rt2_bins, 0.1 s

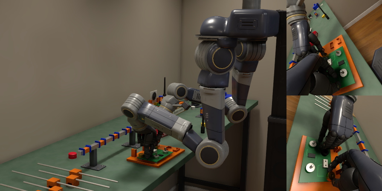R 375 27 38, 0 0 -100, 52 86 0, 0, tips 4 38 124, 28 57 125, 7 44 70, -10 42 62, -21 40 56. L 348 128 36, 1 -1 -100, -12 99 -1, 1, tips 15 -36 124, 16 -60 125, 6 -44 74, -10 -40 66, -21 -39 60. Base. Camera -312 1389 533, 47 -86 -19, -88 -48 1

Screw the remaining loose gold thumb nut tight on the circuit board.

0 128 128 128 128 128 128 255 128 128 128 127 129 128 128 128 128 128 128 128 128 128 128 128 128 128 128 128 128 211 128 128 128 128 128 128 128 128 128 128 128 128 128 128 128 128 128 128
